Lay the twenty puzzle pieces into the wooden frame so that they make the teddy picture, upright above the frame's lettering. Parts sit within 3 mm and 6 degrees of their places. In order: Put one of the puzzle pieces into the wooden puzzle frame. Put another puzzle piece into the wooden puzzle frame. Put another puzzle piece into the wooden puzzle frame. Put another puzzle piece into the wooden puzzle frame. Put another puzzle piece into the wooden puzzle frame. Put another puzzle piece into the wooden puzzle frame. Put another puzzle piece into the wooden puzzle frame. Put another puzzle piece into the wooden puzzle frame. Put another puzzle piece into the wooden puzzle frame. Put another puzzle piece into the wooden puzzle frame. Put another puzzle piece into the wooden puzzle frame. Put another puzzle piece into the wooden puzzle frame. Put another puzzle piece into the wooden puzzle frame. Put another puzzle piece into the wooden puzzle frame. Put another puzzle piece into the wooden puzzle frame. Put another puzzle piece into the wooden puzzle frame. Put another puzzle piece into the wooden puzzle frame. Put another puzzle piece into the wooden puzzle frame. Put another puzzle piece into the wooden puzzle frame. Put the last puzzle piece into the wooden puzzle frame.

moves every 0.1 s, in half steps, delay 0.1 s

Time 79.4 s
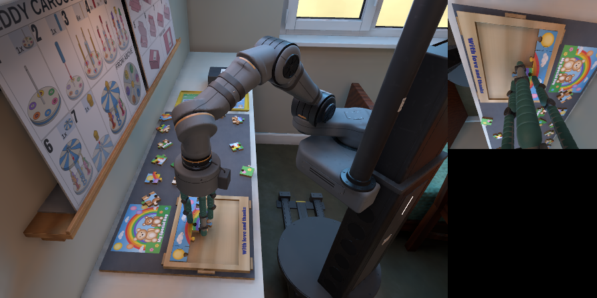C538 R486649363500600499429499430046e528559402

R500502500502500500500
hold
hold
R500502500
R500506500
hold
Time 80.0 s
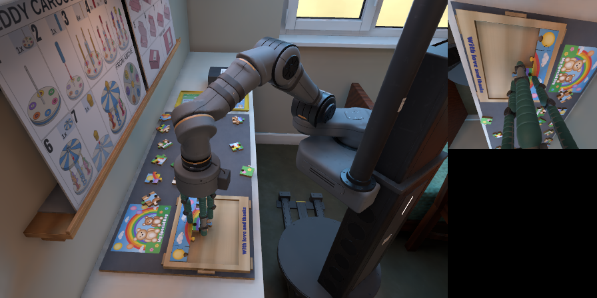C538 R486650363500600500429500429046e528560401

hold
hold
R500500498
R500502498502502502510
R500502498502502502509
hold
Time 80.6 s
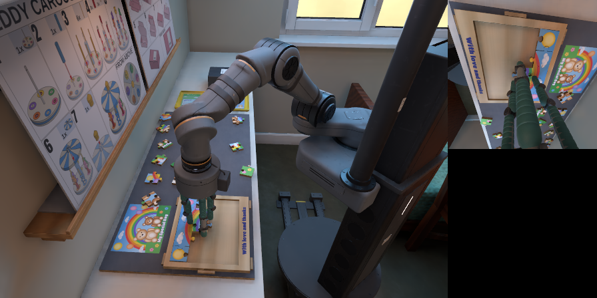C538 R486650363499600501429500430047e528560401

hold
hold
hold
hold
hold
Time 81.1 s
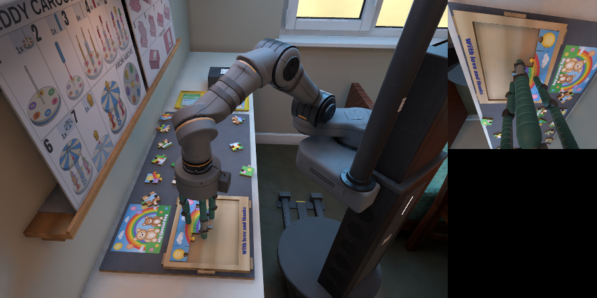C538 R486650363499600501429500430055e528560401

hold
R500496500
R498492502
R498490511498502500503
R496490525496506499500
R491492552492512499500
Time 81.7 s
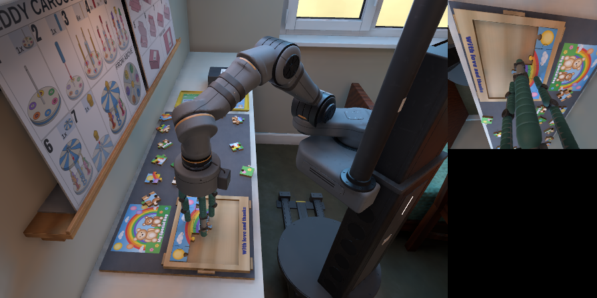C538 R486649364499600500428499431058e528559402

R485494578487518498500
R480494597484522499500
R479494605481526497500
R476496610482526499500
R474496610482526499500
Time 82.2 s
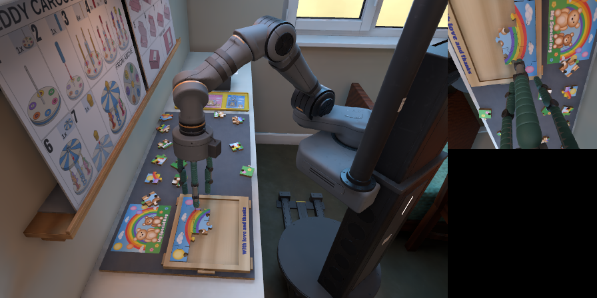C538 R481647388499599486416492447058e529554422

R472496612482526501500
R470496613482526501500
R468496613482528503500
R464498612482528503500
R462498610483526505500
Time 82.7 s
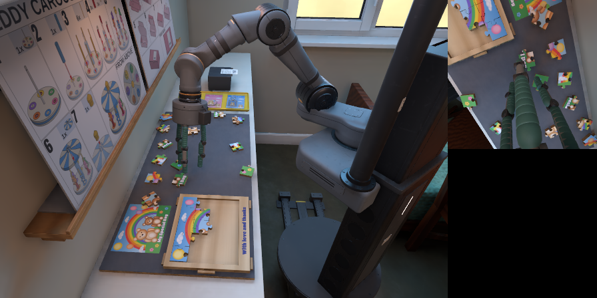C538 R472646418492595470405484472058e531552448

R460498610483526505500
R458496613483526507500
R456496613483526509500
R452498612483526509500
R452498612483528509500
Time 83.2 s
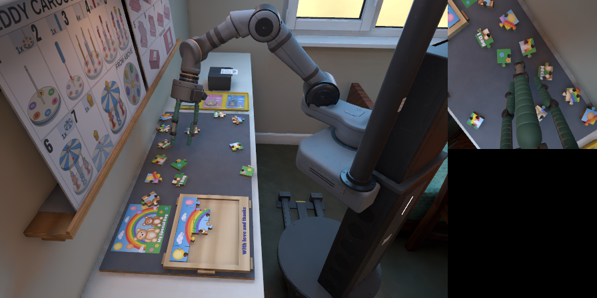C538 R460645449479588458403476499058e530557469

R450498610483528509500
R451498606486526511500
R457502593490522510500
R464506575491518510500
R474510551493512507500
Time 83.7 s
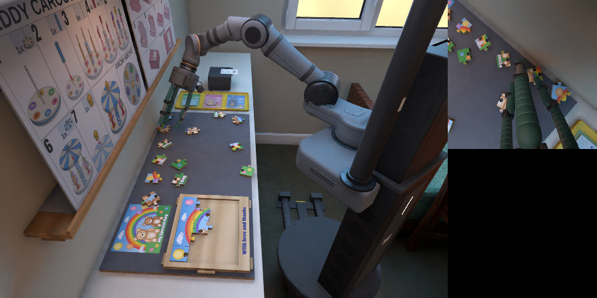C538 R447645477462580454408470524058e527567488

R485512531497508505500
R492508512
R496506503
hold
hold
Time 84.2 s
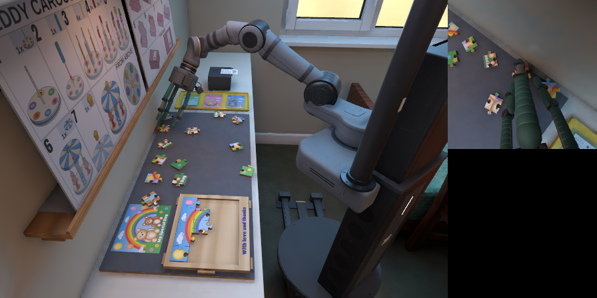C538 R444648483458578453410469529058e526573493

hold
R500502498
R499508496
R497510494
R495510495
R495510495
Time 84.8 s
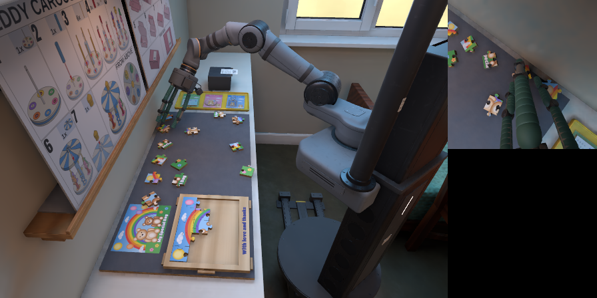C538 R444649482458578454410468529058e526573492

R497508496500500500483
hold
R500502500
hold
hold
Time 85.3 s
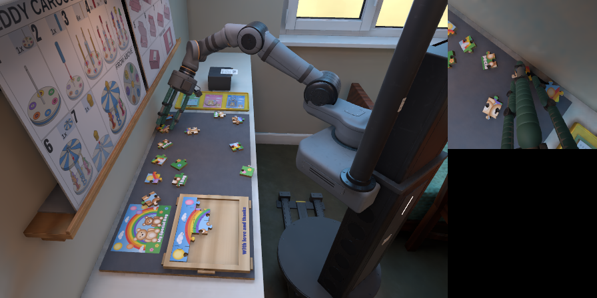C538 R443651481458578453410468529048e525574492

hold
R509500505500500500491
R518500509
R531500515
R540500520
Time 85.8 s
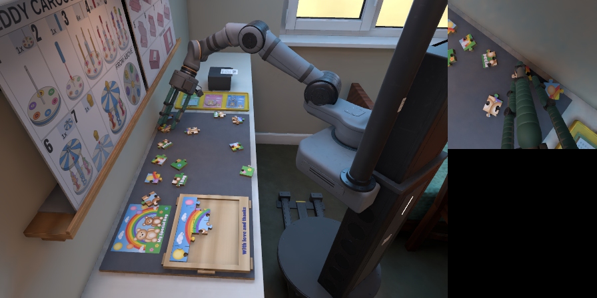C538 R445651482458578454410468529046e526573493

R549500524
R556500529
R558500529
R555500527
R551500524
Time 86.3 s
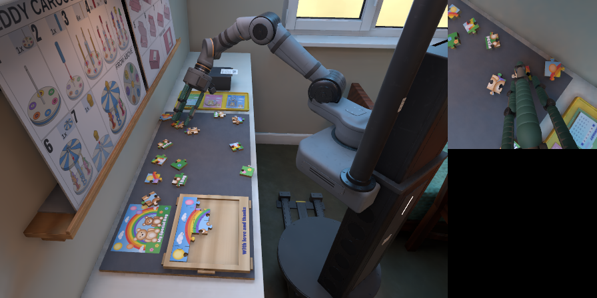C538 R458651489457578454410468530046e536567498

R544498521
R535500516
R524500510
R513502506
R507500503500500500511
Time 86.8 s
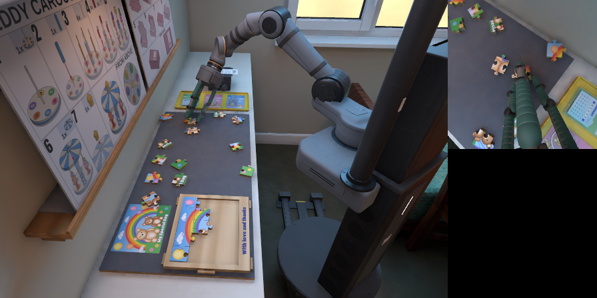C538 R469651494457578453410468529046e544564501

hold
R500500502
hold
hold
hold
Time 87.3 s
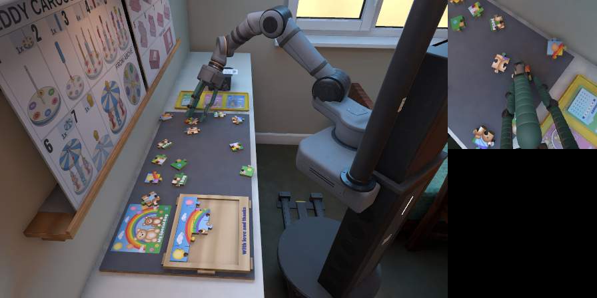C538 R470651495457578453410468529058e544564502

R500490500
R500480500
R500474500
R500476500500500498500
R500486498505496495500
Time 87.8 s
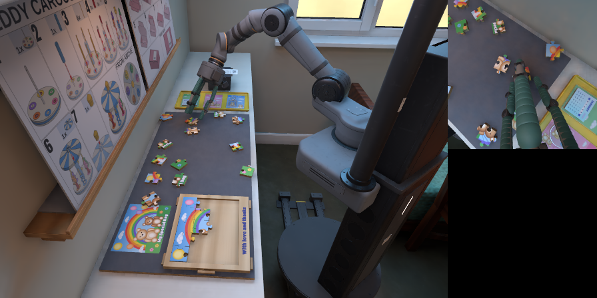C538 R470646495457578454410468529057e545562501

R497492496510494490500
R497498494518492485500
R499504496523490482500
R499506494525488480500
R497506494527488479500
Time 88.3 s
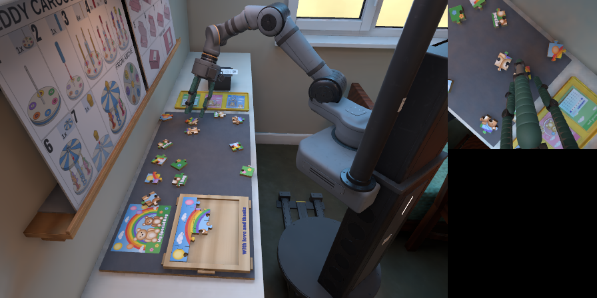C538 R470645494470588463405476519057e541560495

R497508494529486479500
R497508496529486479500
R497508496529488481500
R497508496527488481500
R497508496524490484500
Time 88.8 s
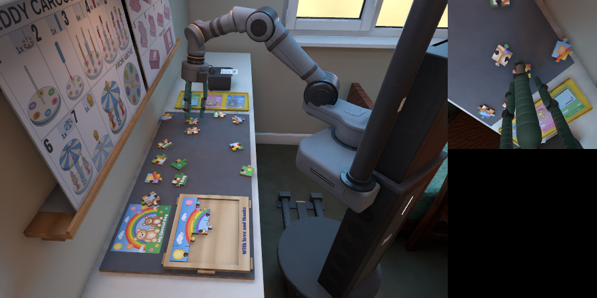C538 R469647493491599486400491503057e531561484

R498512498520492486500
R500514500515494491500
R500514498509496494500
R502510498
R500506500
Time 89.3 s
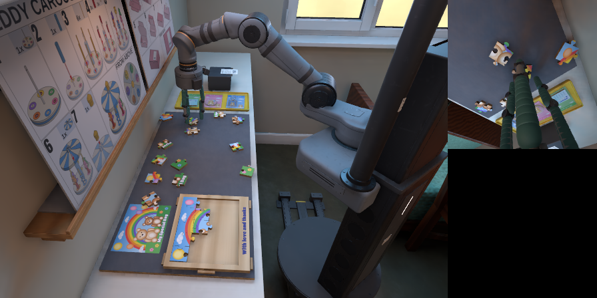C538 R469650492501600500400501496057e524564477

hold
hold
hold
R500504498
R500510498500502500500
R500510498
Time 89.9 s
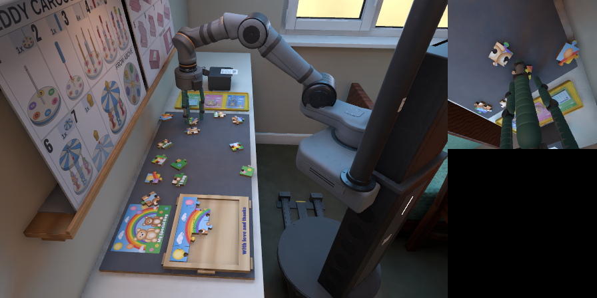C538 R469651492500600500400500496057e524564477

R500508500
hold
hold
R500500500500500500483
hold
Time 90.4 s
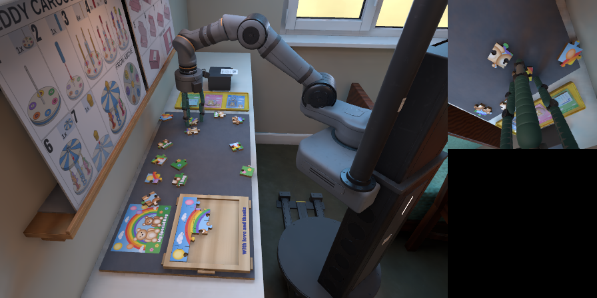C538 R469653492501600500400501497057e523565477

hold
hold
hold
hold
hold
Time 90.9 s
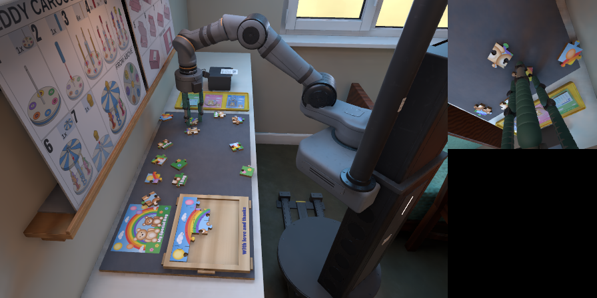C538 R469653492501600500400501497046e523565477

R500500500500500500490
R500498500
R500494500
R500488500
R500482500
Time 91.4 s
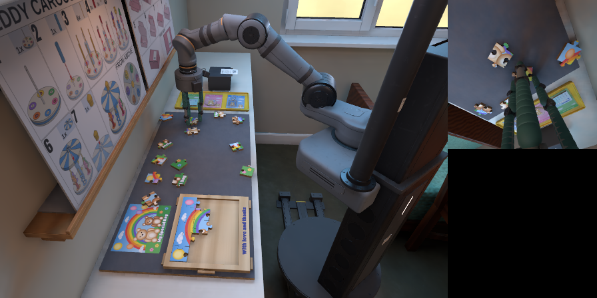C538 R469652492501600500400501497046e524564477

R500480500
R500488500
hold
R500500500
hold
R500498498
R502496487500498500500
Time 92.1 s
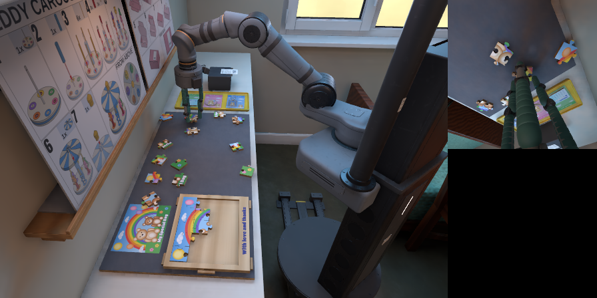C538 R469649492501600500400501497046e524563477

R504494473500496500500
R507492444500492500500
R510492415500488500500
R510494393500486500500
R512496382500484498500
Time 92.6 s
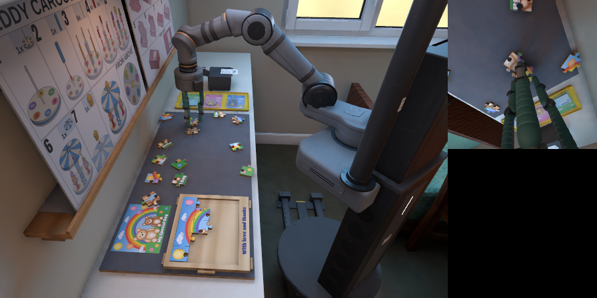C538 R470647481500600500400500491046e526559471

R514498380500482498500
R514500378500482500500
R514500378498484500500
R512498378498484498500
R512500378500482498500
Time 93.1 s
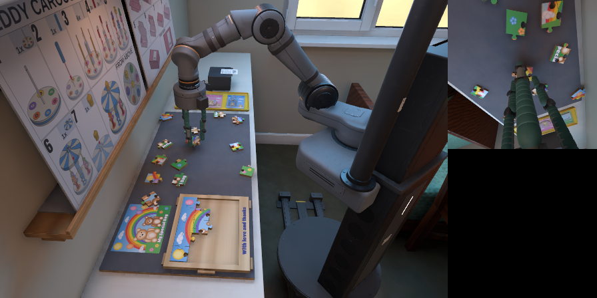C538 R474647448500600501403500476046e529553454

R514500378500482500500
R514500378498484500500
R514500378498484500500
R512500378498482500500
R512500378500482500500
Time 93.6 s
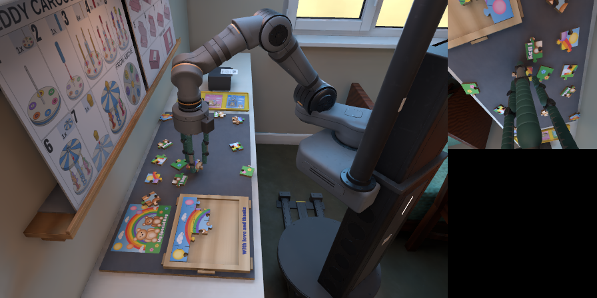C538 R478647414500600500408500460046e529553435

R512500378500484500500
R512500378500484500500
R514500378498482500500
R514500378498482500500
R511500385498484500500
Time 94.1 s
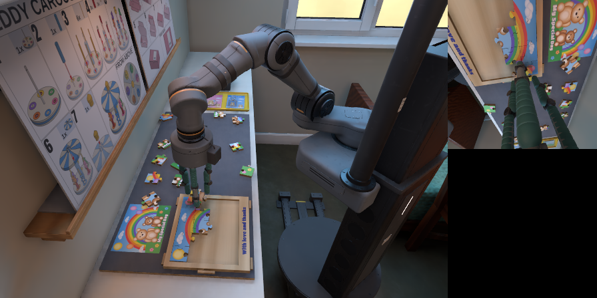C538 R482647381501600501416501446046e528557414

R509500395498486500500
R508502417498488500500
R506506440500492502500
R504508465498496502500
R501508482498498500500
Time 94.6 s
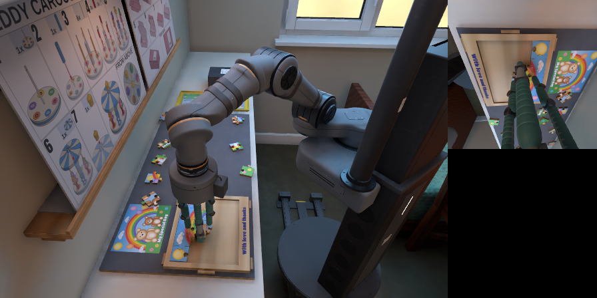C538 R485647355501600501423501436046e527564395

R501506494
R500506498
hold
hold
hold
